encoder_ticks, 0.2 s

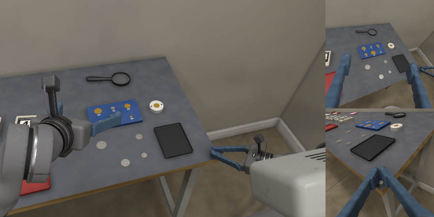R joints 9 71 -51 128 -13 -13 -108, 450 -180 18, 68 64 -37, 69 -73 0, 0. L joints 42 68 -7 143 -128 93 7, 452 235 344, 71 -42 -56, -49 -87 5, 124. Camera -3 270 854, 61 -30 -73, -34 -93 10
2154,2855,1468,3502,1898,1896,817,0,2530,2827,1971,3678,594,3106,2130,124

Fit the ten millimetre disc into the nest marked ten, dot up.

2124,2862,1492,3505,1879,1902,828,1,2532,2827,1970,3678,594,3107,2130,124
